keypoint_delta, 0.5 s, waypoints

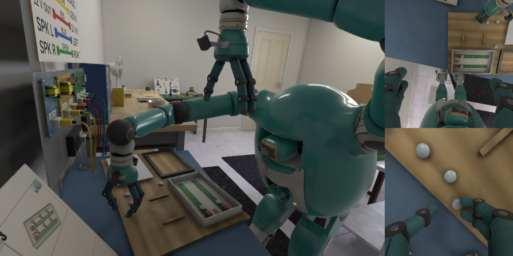R -180 408 513, 0 100 1, 99 0 -15, 34, tips 0 -26 146, 12 25 146, -12 26 146. L 79 64 466, 0 100 0, -48 0 88, 126, tips 0 75 145, 12 -74 147, -12 -74 147. Base. Camera 445, 2 28 96, 100 -7 0

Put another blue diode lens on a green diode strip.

R518490497495500501504500499t500500500i500500500m500500500 L500500500
